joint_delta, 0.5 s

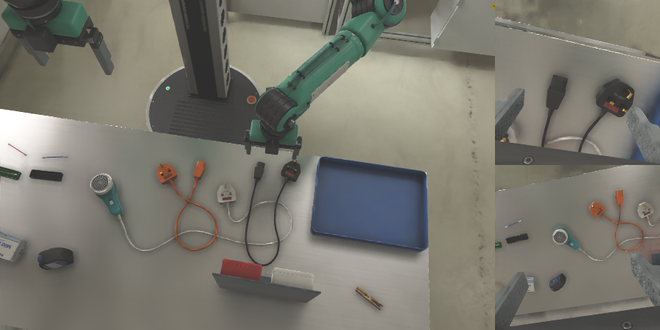R joints 110 17 -95 89 -71 91 -109, 578 2 1328, 0 0 -100, 0 100 0, 110. L joints 25 52 -41 104 55 -89 38, 505 357 944, -1 0 -100, -4 100 0, 110. Torso joints 835. Camera 964 375 1876, -40 -7 -91, -17 99 -1

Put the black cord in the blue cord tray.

R500500500499500500499500 L516480494463495502482494
